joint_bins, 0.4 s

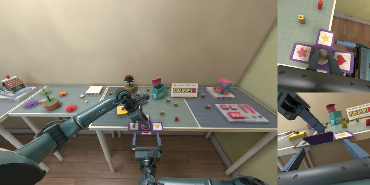R joints 46 8 -109 90 -49 -82 -71, 449 80 702, 96 27 1, 27 -96 0, 110. L joints 43 34 -44 98 -110 78 -31, 498 95 750, 15 -52 -84, -96 -27 -1, 25. Torso joints 256. Base. Camera 114 25 1203, 80 23 -56, 28 -96 0

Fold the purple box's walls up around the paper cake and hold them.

129 124 130 116 129 135 133 255 128 128 128 128 128 128 128 44 128 128 128 128
